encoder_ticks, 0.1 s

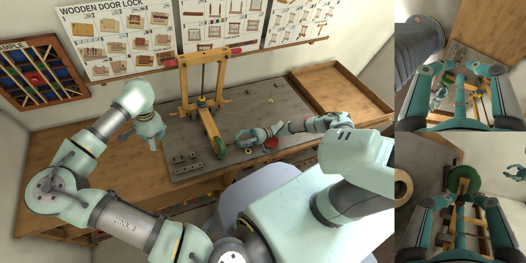R joints 45 53 -95 74 -9 66 37, 436 -185 885, 20 97 -11, 32 4 95, 15, tips 0 -16 146, 13 8 146, -14 7 146. L joints 106 46 -92 107 142 -117 -34, 470 228 1165, 0 0 -100, 71 71 0, 28, tips 0 22 146, 19 -11 146, -19 -11 146. Torso joints 470. Base. Camera 69 275 1780, 49 -28 -83, -48 -88 2
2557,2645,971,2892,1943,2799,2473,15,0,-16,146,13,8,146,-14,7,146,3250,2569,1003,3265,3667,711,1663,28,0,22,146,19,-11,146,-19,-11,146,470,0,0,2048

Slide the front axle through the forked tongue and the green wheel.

2557,2639,973,2900,1949,2782,2479,0,0,-7,142,0,0,139,-2,1,140,3250,2569,1003,3265,3667,711,1663,27,0,22,146,18,-10,146,-19,-11,146,470,0,0,2048
